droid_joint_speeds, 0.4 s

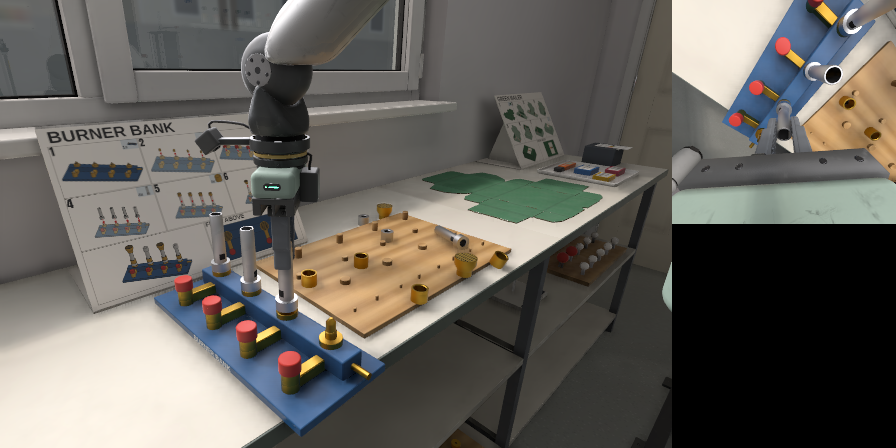R joints 16 47 -23 88 23 49 157, 538 -306 132, 0 0 -100, -42 -91 0, 19. Torso joints 544. Base. Camera 655 156 358, -35 -86 -36, -93 37 1

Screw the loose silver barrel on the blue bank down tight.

[0.24, -0.06, 0.36, 0.00, -0.36, -0.06, -1.41, 0.69, 0.000, 0.000, 0.000, 0.000]
